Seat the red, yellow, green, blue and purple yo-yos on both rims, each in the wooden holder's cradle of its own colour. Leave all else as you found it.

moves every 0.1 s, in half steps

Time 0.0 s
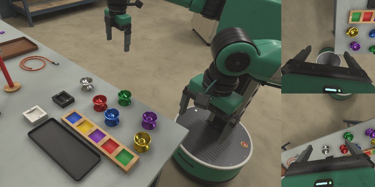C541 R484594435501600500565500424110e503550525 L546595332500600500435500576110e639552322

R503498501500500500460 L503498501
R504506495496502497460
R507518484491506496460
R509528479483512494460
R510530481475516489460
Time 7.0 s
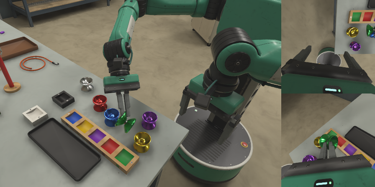C541 R496616354518566427403502477007e502566485 L546595332500600500435500576110e639551322

R505498451505526472500
R507500450505526472500
R507500450505526472500
R505506451505526472500
R504512454505526472500
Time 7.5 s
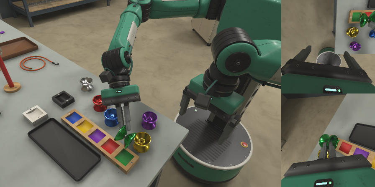C541 R497617340518565427404528501007e506567471 L546595332500600500435500576110e639551322

R504522466505522477500
R502528483504516482500
R500524496501510490500
R501510502
hold
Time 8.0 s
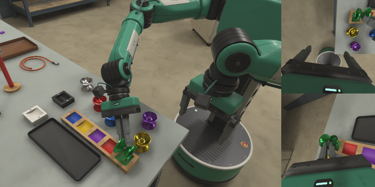C541 R497623335518565426410541514007e508570465 L546595332500600500435500576110e639551322

R504498503500500500500
hold
R501504502
R499514503
R499520503
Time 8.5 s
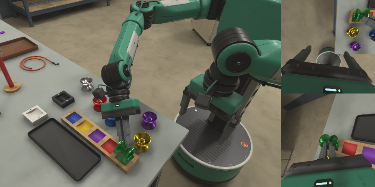C541 R497624335518565426410541514007e508571465 L546595332500600500435500576110e639551322

R501516502
R501510502499500498500
R503508501
R503508501494500494500
R501508502490500490500
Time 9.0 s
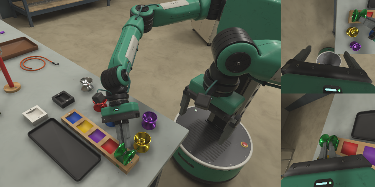C541 R497629335520563425412545513007e509575465 L546595332500600500435500576110e639551322

R497508506489500488500
R497508506490500487500
R497504504492500490500
R499502503495500496500
hold
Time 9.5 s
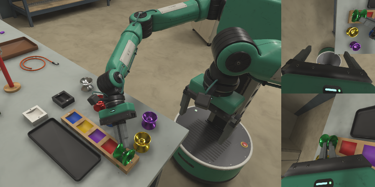C541 R496630336525556421415552510007e509583467 L546595332500600500435500576110e639551322

hold
hold
R501500502502500499517
hold
hold
hold
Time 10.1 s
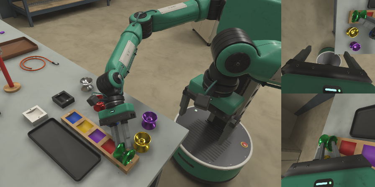C541 R496631336525556421416553510024e509583467 L546595331500600500435500576110e639551322

R500490512502500503500
R493480529503500505500
R488472548508502510500
R487474562516502516500
R488476566522502522500e483416535
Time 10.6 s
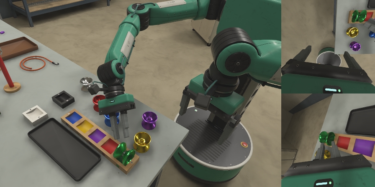C541 R494626344520562425412546514024e505574475 L546595332500600500435500576110e639551322

R491482562523504526500
R491488553526504527500
R495492544526504527500
R496494539526504527500
R495494537526504527500
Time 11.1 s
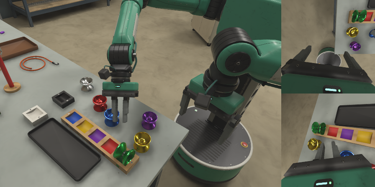C541 R491624358501580440405519525024e505551479 L546595332500600500435500576110e639551322

R497494536526502527500
R497494536526504527500
R495496537526504527500
R495496537526504527500e519468476
R497496536526504527500e512486477
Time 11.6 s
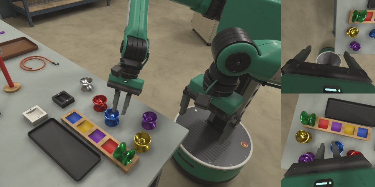C541 R490623367479589460405490529024e510536474 L546595332500600500435500576110e639552322

R497498536527504528500e509496479
R494496535526504527500e507500480
R494498535526504527500e506506478
R495498537526504527500e506508478
R495500537524504528500e505512477
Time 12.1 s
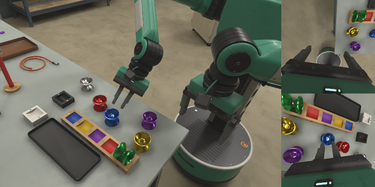C541 R488622376456588483412460526024e512535471 L546595332500600500435500576110e639552322

R494500535524504528500e508508473
R494502535526504527500e510508469
R493502536526504527500e507516471
R493504536526504527500e504524475
R490508531523504524500e499536478
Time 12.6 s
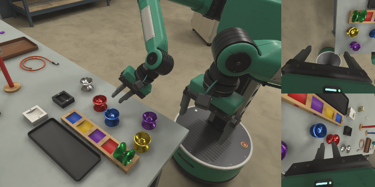C541 R486623385435576504425435516024e513538465 L546595332500600500435500576110e639551322

R485514527518504520500e497536483
R485512518511502512500
R491506509506500506500
hold
hold
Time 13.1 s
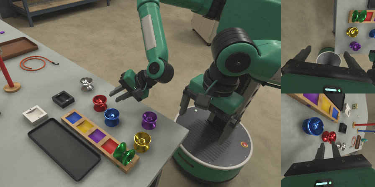C541 R483626389428568512433427510024e513542463 L546595332500600500435500576110e639552322

hold
hold
hold
R499498503
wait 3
R485512506
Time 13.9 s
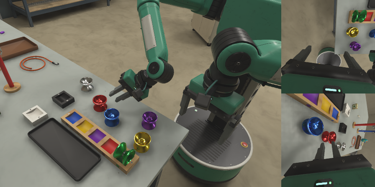C541 R483626389428568512432427510024e513542463 L546595332500600500435500576110e639552322

R469526510e485538510
R461534512e479554516
R460534511
R470526508498500501500
R480518504
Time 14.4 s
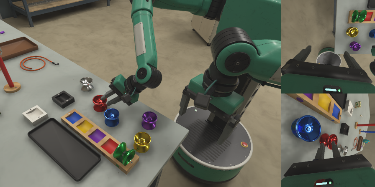C541 R474634391428568512432427511024e509551466 L546595332500600500435500576110e639551322

hold
R497502504
R501498502
hold
hold
hold
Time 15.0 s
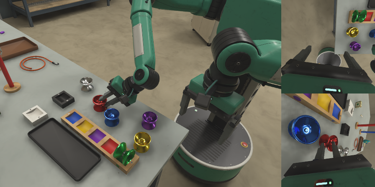C541 R473635391428568512433427511024e509552466 L546595332500600500435500576110e639551322

R501498502500500500476
hold
hold
hold
R503488501496500497500
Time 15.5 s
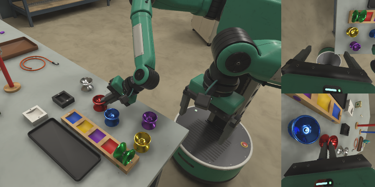C541 R473635391428568512432427511007e509552466 L546595332500600500435500576110e639551322

R501468502493500492500
R501448502488498486500
R502436499479496479500
R504436491474496473500
R507442476473496472500
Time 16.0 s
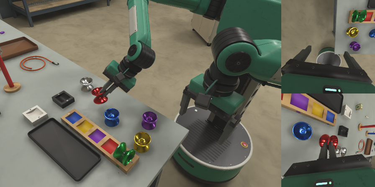C541 R473621390441581498421443520007e506546478 L546595332500600500435500576110e639551322

R512456459473496472500
R515468448473496472500
R517478445471494473500
R517486445471494473500
R517490445472496470500
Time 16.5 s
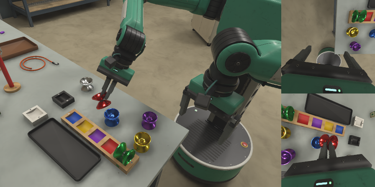C541 R477615376464590474408471528007e504549482 L546595332500600500435500576110e639551322

R519494444472496470500
R518494442471494473500
R519498444471494473500
R519498444473496472500
R519500444473496472500
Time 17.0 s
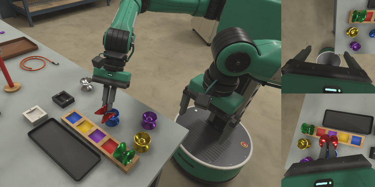C541 R481615360489587451404504527007e504559479 L546595332500600500435500576110e639551322

R518502442471496473500
R517506445471496473500
R517514447473496472500
R515524453473496472500
R512532464475496475500
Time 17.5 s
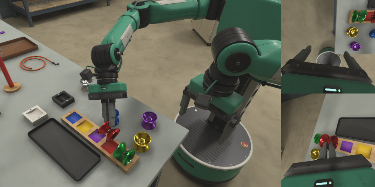C541 R485619346512572431408534519007e505574473 L546595332500600500435500576110e639551322

R506536483480498481500
R502526499487498489500
R502512503
hold
hold
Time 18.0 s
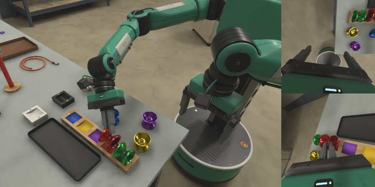C541 R485625345518565426410542515007e507583473 L546595332500600500435500576110e639551322

hold
hold
R501504502
R503510501
R503514501
R503512501
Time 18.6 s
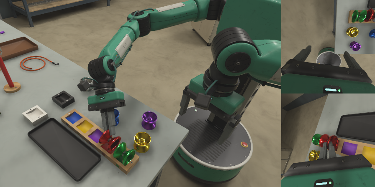C541 R485627345518565426410542515007e507584473 L546595332500600500435500576110e639551322

R504508503499500498500
R504506500496500497500
R501508502493500492500
R500510504490500487500
R497508506489500488500
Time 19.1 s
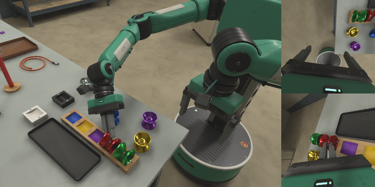C541 R485630345521561424413547513007e508589473 L546595332500600500435500576110e639551322

R497506506490500490500
R497502504494500494500
R501502502
hold
R503502501500500500500
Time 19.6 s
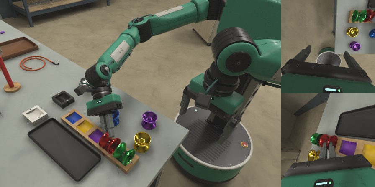C541 R484631345524556421415552511007e508592474 L546595332500600500435500576110e639551322

R501502502500500500517
hold
hold
hold
R502492503
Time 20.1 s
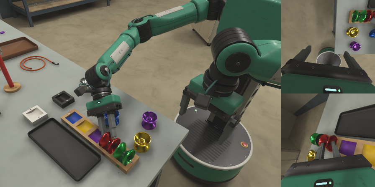C541 R484631345524556421415552511024e508592474 L546595332500600500435500576110e639551322

R499484519502500503500
R494472535505498509500
R500462546509496516500e478454539
R515458544513496523500e477444538
R535470538516496528500e482442533
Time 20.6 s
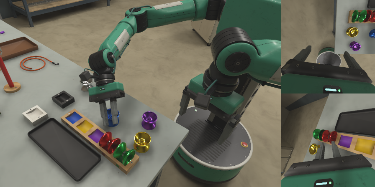C541 R485623354518565426409539512024e504583483 L546595332500600500435500576110e639551322

R549484530516494530500
R552492524519492531500
R547494522520494532500
R546496520518494533500
R543496520518494533500
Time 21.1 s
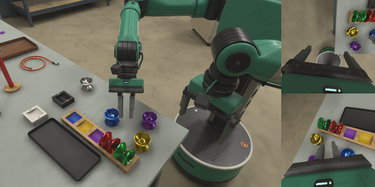C541 R498622360501579438401509511024e501568487 L546595332500600500435500576110e639552322

R543498520517494531500
R543498520517494531500
R544498521518494533500
R544496521518494533500
R545498519517494531500
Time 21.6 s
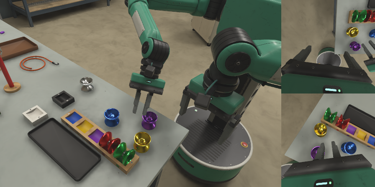C541 R509622365479584451402478504024e503557483 L546595332500600500435500576110e639552322

R543500520517494531500
R543500520520494532500e516466459
R544500521520494532500e520462454
R543500520518494533500
R542502522518494533500
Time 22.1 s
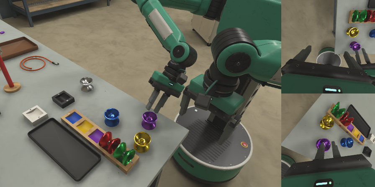C541 R520622370456582463413451493024e507548473 L546595332500600500435500576110e639552322

R541500521517494531500
R542502522517494531500
R544504521518496533500
R541506521517496531500
R529510516515496526500
